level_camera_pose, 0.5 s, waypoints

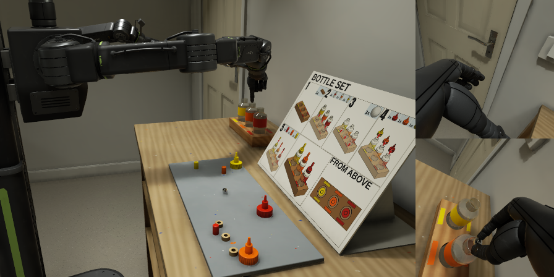R 156 269 1199, 0 100 0, 19 0 98, 3, tips 13 28 105, 13 49 106, 5 37 57, -9 35 51, -18 34 46. L -169 152 1502, 74 61 -26, -33 0 -94, 81, tips 13 10 103, 18 -89 104, 3 -90 105, -11 -90 102, -24 -88 86. Base. Camera 406, 0 33 94, 100 0 0
R539567550500600500519500598003t500500500i500500500m500500500r500500500l500500500 L458538626574561474467500406081t500500500i500500500m500500500r500500500l500500500 B500500500

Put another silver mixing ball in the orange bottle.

R539567550500600500519500598007t500496500i500502500m500500499l501500500
